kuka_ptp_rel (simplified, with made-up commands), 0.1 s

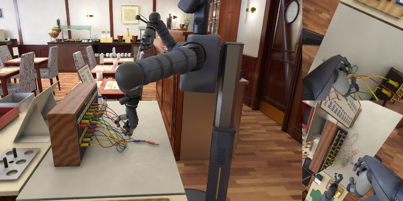R joints 79 56 -38 124 -70 96 -30, 396 -129 520, -2 91 -41, 32 -39 -87, 11, tips 17 29 106, 17 66 108, 6 43 74, -10 41 66, -21 39 59. L joints 83 63 -117 134 52 -68 -105, 386 254 149, 72 -4 -69, 69 -8 72, 12, tips 17 -28 106, 17 -66 108, 6 -43 74, -10 -40 66, -21 -39 59. Torso joints 790. Camera -27 1197 635, 25 -92 -31, -96 -26 1

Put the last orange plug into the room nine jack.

R: PTP_REL {A1 0.04, A2 0.03, A3 0.04, A4 0.11, A5 0.05, A6 -0.01, A7 0.10}
R: GRIP(11.0)
L: PTP_REL {A1 -0.09, A2 -2.08, A3 1.35, A4 -0.52, A5 3.27, A6 -1.25, A7 3.81}
L: GRIP(11.9)
